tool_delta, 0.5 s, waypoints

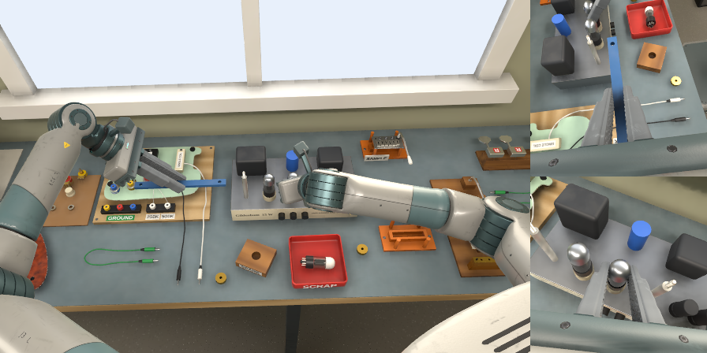R 48 842 635, -19 74 64, 96 0 29, 27. L -217 765 579, 64 76 2, 3 0 -100, 15. Base. Camera 957, -2 79 61, 100 3 0

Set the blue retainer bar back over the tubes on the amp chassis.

R491499509500500500473 L500500500500500500485 B500500500
